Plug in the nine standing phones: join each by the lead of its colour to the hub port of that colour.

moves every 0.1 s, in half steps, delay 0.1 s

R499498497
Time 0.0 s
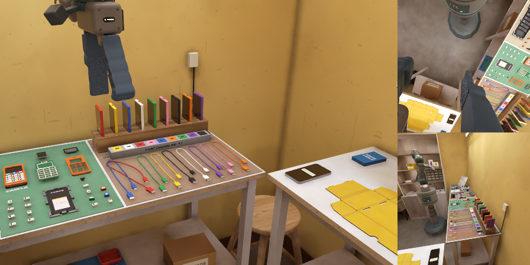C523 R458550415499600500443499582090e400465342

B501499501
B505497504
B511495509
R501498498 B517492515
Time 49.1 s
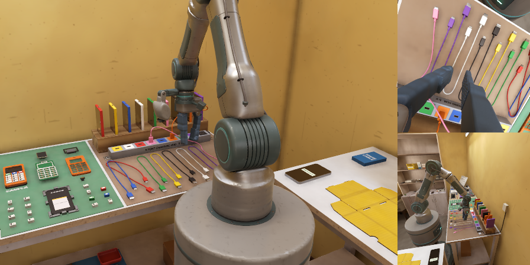C523 R497638554506598479418493443024e514504507

R562492479474494478500
R563492479472494477500
R563492480472494477500
R562492479470494477500
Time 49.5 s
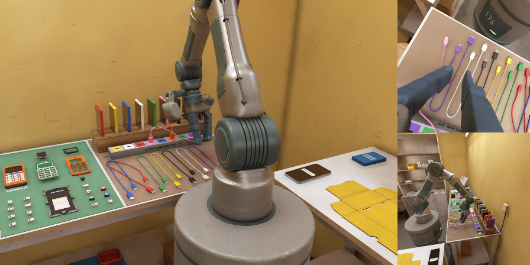C523 R509636551521590462420494441024e514508513

R563490478469494475500
R560490479469494475500
R557494482469496474500
R550500482471494475500
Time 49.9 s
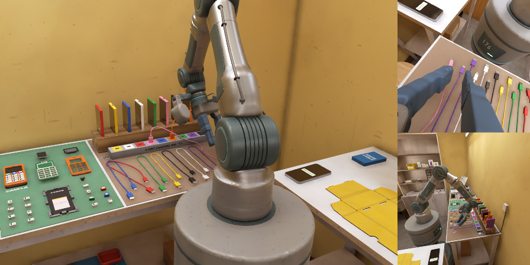C523 R521635547536575445421494439024e514515522

R539508486471494478500
R530516487470492479500
R524522489472492480500
R520524491474492481500
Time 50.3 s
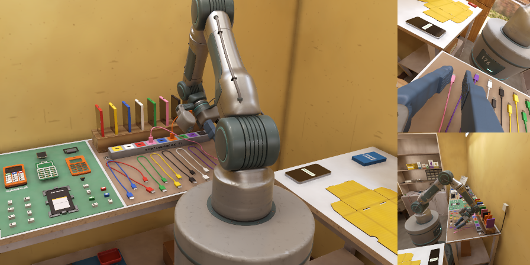C523 R528638545549556433423493437024e511526531

R516524493476494481500
R516522493479494484500
R512516495484494488500
R509508495491496492500
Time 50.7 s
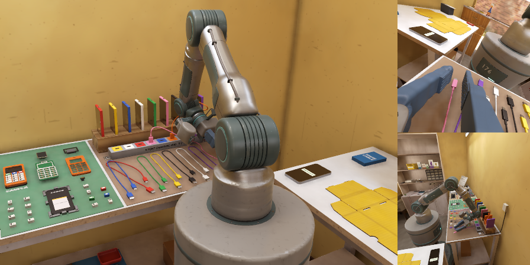C523 R531643544557540428425492435024e508538539

R505504496
R503500498499500498500
hold
hold
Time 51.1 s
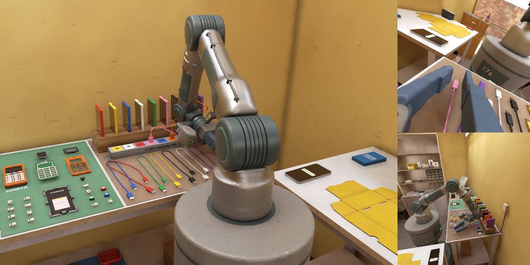C523 R531644543559537428425492435024e507540540

hold
R508514491500502500495
R515528486
R513530487
R506522495
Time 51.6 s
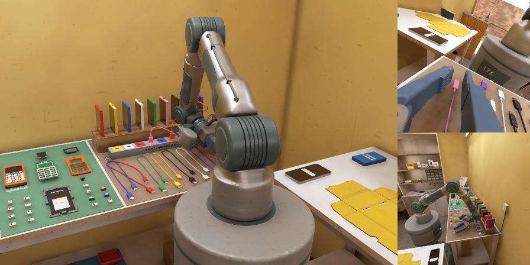C523 R533647542558537427424492435019e508543542

R500516497
R502512499
hold
hold
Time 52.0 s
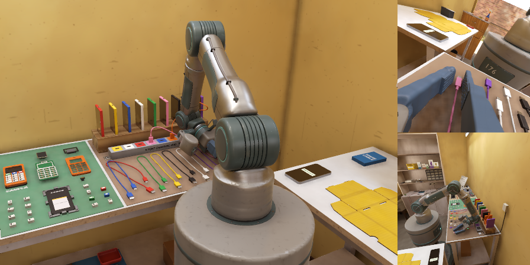C523 R533650542558537427424492435018e508544542

hold
R500504497500500503491
hold
hold
hold
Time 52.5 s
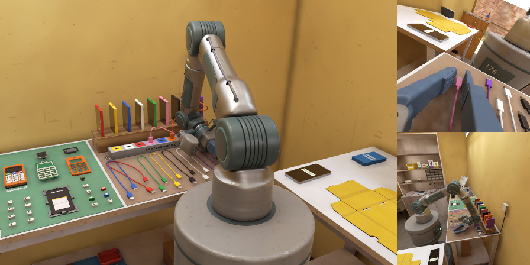C523 R533650542558537427424492435011e508544543

hold
hold
R499496498501500502497
R499488498501500502497
R496474501501500504497
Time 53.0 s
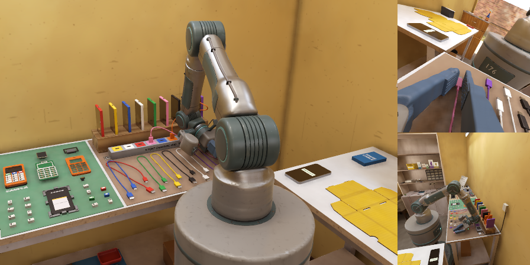C523 R533650542558537427424491435011e508544542

R492462506502500509497
R483456518504500519500
R475454528505500528500
R469456536506498534500
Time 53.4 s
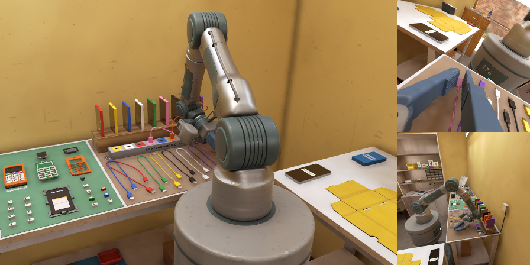C523 R530642545553545428426484435011e510535538

R467456539506496536500
R465458540505494538500
R464458540506494539500
R465458540508492538500
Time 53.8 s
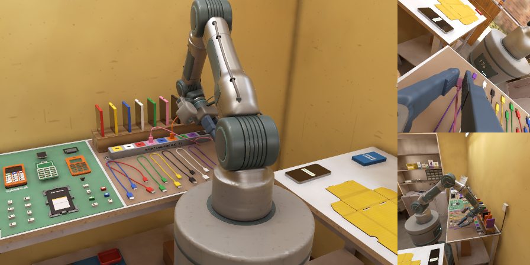C523 R522634554541561432435468431011e512527532

R465456541509490537500
R466456539510488537500
R465456540511488536500
R465456541511486534500
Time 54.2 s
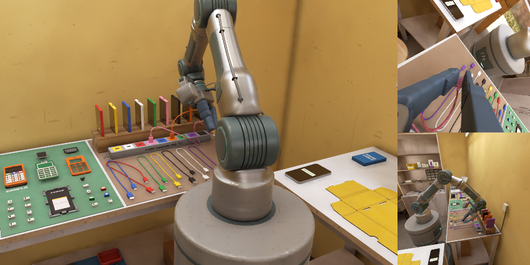C523 R515625562529575440451458424011e514520527

R465458542510484534500
R464458541511482534500
R463460542512482534500
R462462541513480532500
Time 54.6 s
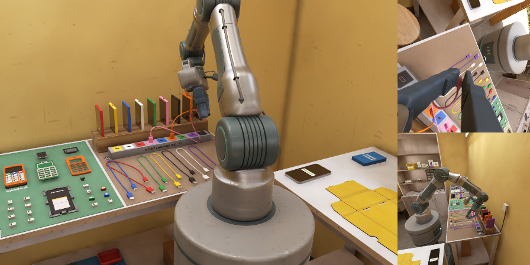C523 R508617571516585449471455416011e516516523

R459466542512480530500
R458468545513478531500
R459470545513478531500
R459472545514478529500
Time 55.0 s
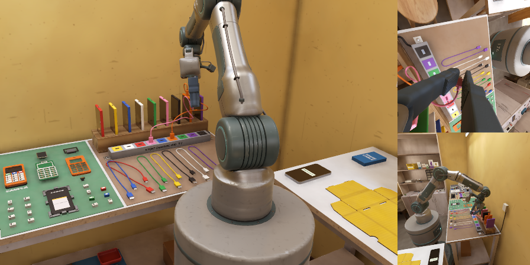C523 R499611581504591458494459409011e516515522

R457470543513478528500
R456472544514476528500
R458470544515474527500
R458470544518474526500
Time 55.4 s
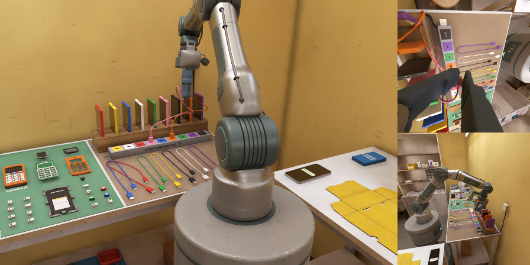C523 R490605590493594467517468407011e516516523

R457470544516476527500
R459476543515476525500
R461484542515476524500
R463500539513476521500
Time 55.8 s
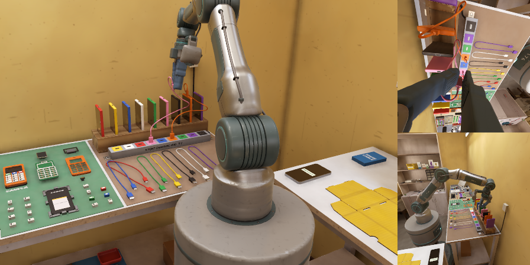C523 R482601599482595475538483409011e515518525

R464512534510478519500
R468524530507480518500
R474524527507482517500
R481520519507486513500
